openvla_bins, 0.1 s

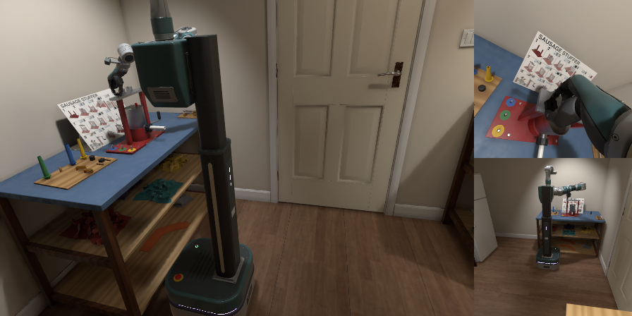R -624 -339 1482, 4 91 41, -88 -17 45, 12, tips 14 29 124, 16 66 125, 7 45 63, -10 43 56, -22 42 51. Base. Camera 1349, -7 -90 -43

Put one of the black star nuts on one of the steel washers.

128 128 128 131 165 145 0 128 128 128 128 128 128 128 128 128 128 128 128 128 128 128 128 128 128
